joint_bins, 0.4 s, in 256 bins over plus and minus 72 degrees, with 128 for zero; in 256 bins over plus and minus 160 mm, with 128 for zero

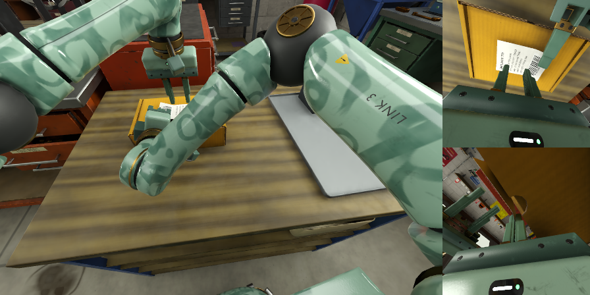R joints 122 -6 -122 103 69 -120 -82, 609 37 93, 98 -9 -18, -14 35 -93, 0. L joints 112 -3 -76 54 126 -125 -88, 628 -22 120, 8 -1 -100, 15 99 0, 30. Torso joints 172. Base. Head -16 50. Camera 220 -21 379, 62 -18 -77, -27 -96 0

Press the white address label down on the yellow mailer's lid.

128 128 128 128 128 128 128 0 127 126 128 128 126 130 129 70 128 128 128 128 128 128
